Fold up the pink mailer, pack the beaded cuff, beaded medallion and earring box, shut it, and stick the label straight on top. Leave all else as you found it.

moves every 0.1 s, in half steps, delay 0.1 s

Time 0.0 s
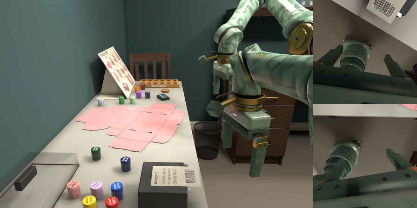C520 R562567452501600500480500598110e606471493 L547575366500600500480500598110e563515295

hold
R501500498
R500500494496504501500
R500500485489512501500
R498500475485518500500e504508507 L502498501
R495500464479526501500e502510507
R492498452471534500500e506516510
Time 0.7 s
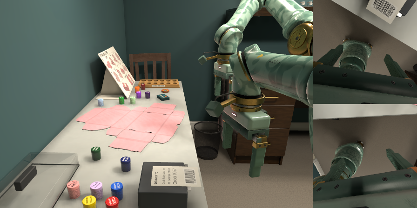C520 R562567449500600493488506599110e606473494 L547575366500600500480500598110e563515295

R488492443463540498500e508522515
R484486436457548497500e508526517
R475480429452556493500e507532519
R469472423447562490500e507536519
R461462423440568486500e507542519
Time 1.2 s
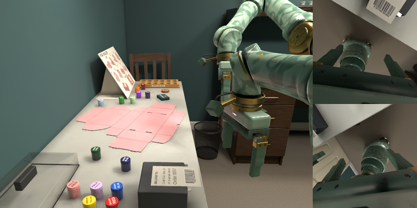C520 R558565434494592462528538588110e608479498 L547575366500600500481500598110e563515295

R452450425433574480500e507544520
R442438431427578472500
R433432441421580464500
R425428455416582457500
R418428472412582450500
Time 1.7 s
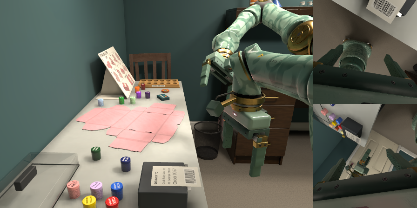C520 R544551415471560425579558516110e608490503 L547575366500600500480500598110e563515295

R414432487408580442500
R413444501404578435500
R413462516403576429500
R415482525402574424500
R423504531403572422500
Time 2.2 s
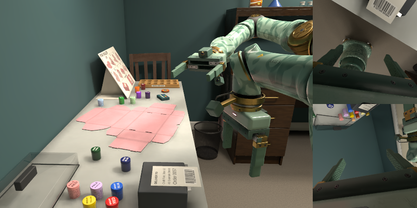C520 R522536412436522426572483433110e604505505 L547575366500600500480500598110e563515295

R436526530405572421500
R449546528410570420500
R463566521416568420500
R477578515424566420500e444532479
R488586505431566419500
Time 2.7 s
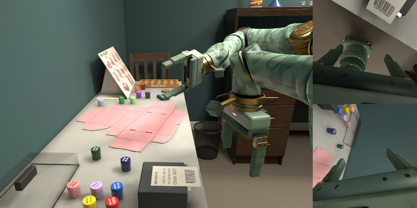C520 R505544419415530456486408464110e592517503 L547575366500600500480500598110e563515295

R493584496438566423500
R495584488443566427500e431524463
R497574481450566433500e428512458
R501566473455566436500e431514455
R506558469462564440500e434510451
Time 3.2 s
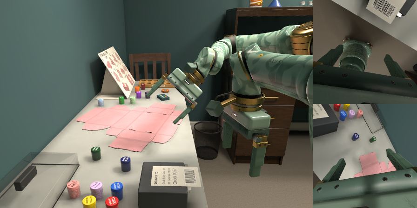C520 R502566418430568477430442541110e575524494 L547575366500600500480500598110e563515295

R512546464469562444500e437504448
R517534461477560448500e440500447
R521526460482558452500e446496446
R522516463489554456500
R522508464494550461500
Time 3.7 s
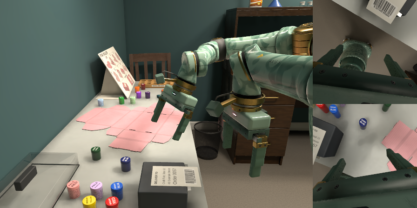C520 R505578409462591487451492587110e559525481 L547575366500600500480500598110e563515295

R524504465497544466500
R523500467500540471500
R522496473501536473500
R519492476504530478500
R516492479505524483500
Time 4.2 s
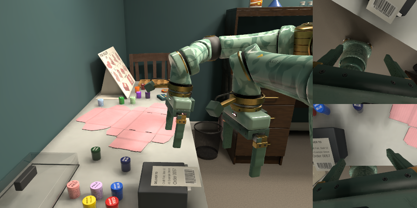C520 R511579400488599495490504599110e550522468 L547575366500600500480500598110e563515295

R513492483504520486500e486496476
R512492487503516490500e490500483
R509494490502512492500
R505496495
R502498499501502498500
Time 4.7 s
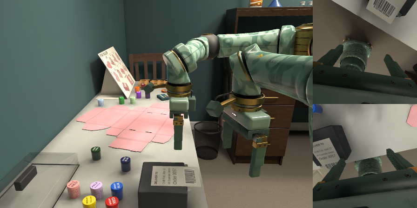C520 R514578396499600500508500600110e546520462 L547575366500600500480500598110e563515295

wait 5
R502498499
hold
hold
R502498501
B501497499
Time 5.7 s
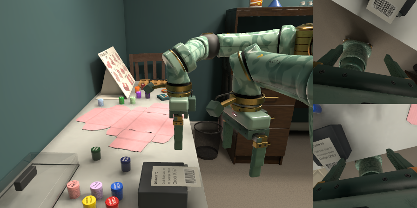C520 R515578396500600500509500600110e546519462 L547575366500600500480500598110e563515295

B503490497
B505481494
L499500504 B508472491
B510465489
B512458487
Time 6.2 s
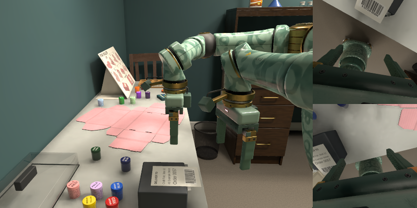C520 R512577405500600500510500599110e544519470 L543575374500600501482499598110e558515303

B513451485
B515444483
B516439481
B517436480
B518433479
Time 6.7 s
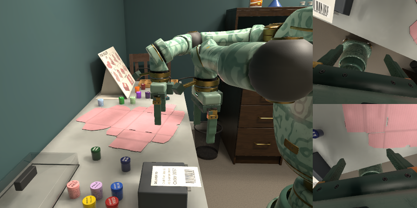C520 R502577438500600500516500599110e538519502 L531575406500600501488500599110e542515334

B519432479
B519431479
B518432479
B517434479
B517437480
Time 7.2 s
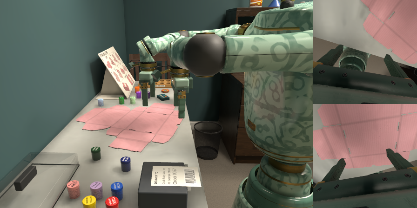C520 R491578484500600500524500597110e532519544 L518575449500600500496500600110e524515377

B516441482
B515447484
B513453485
B511460487
B509468490
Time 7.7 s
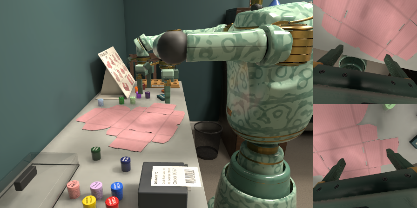C520 R485578522500600500530500595110e530519580 L510575486500600500502500600110e511515413

B507476493
B504484495
hold
hold
hold
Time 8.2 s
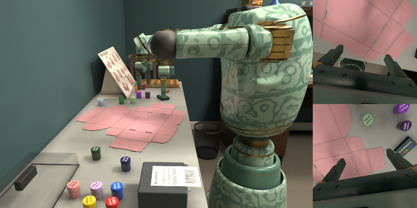C520 R484578537500600500533500595110e530519593 L508575500500600500505500600110e507515427

hold
hold
hold
hold
R502498499500500500460 L485500486500502500460
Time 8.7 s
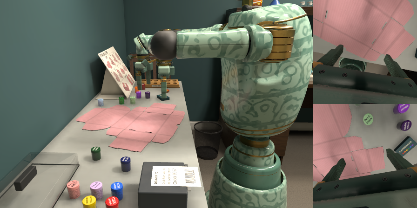C520 R484577536500600500532500595110e530519593 L508575500500600500505500600110e507515427

R502500499500500500460 L463500467500506500460
R502500499500500500460 L436502444500510500460
R503500497500500500460 L414504425500514500460
R502498499500500500460 L404504416500516500460
R502498501500500500465 L401504413500516500460
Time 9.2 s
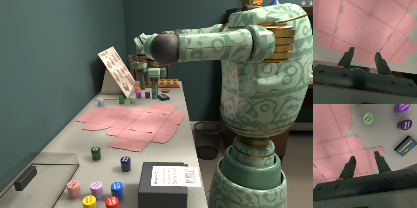C520 R484578536500600500532500595036e530519593 L495576489500600501512499599040e507517417

L401504413499516502500
L401504413498516501500e509522465
L401504415498516501500
L406504419499514502500
L428502437499512502500
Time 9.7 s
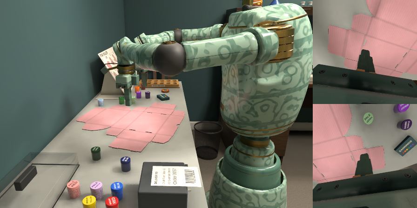C520 R485577536500600500532500595000e530519593 L468577466501600500527500596000e509522406

L453502458499508502500
L476500481
hold
L500498500
hold
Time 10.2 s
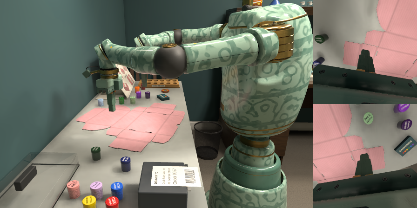C520 R485577536500600500532500595000e530519593 L457578456500600500533500595000e509524405

hold
hold
L501498502
L501496502
hold
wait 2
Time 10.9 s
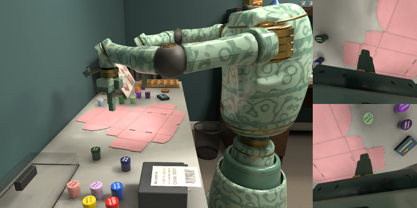C520 R485577536500600500532500595000e530519593 L457577456500600500532500595000e509523405

R502522492 L495520509
R502544486 L489542518
R502566484 L485562527
R503574482 L482570530
R504578478502500501500 L483574533
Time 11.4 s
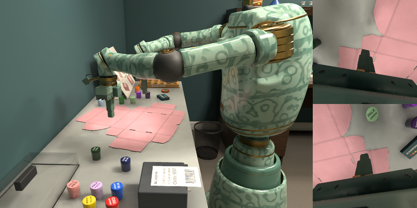C520 R485588533500600500533500595000e529524591 L454587460500600500532500595000e509528411

R503574480 L483570531
R502560486 L489556520
R502542494 L494540509499500502500
R502526499 L498528501
R502518501 L499520502
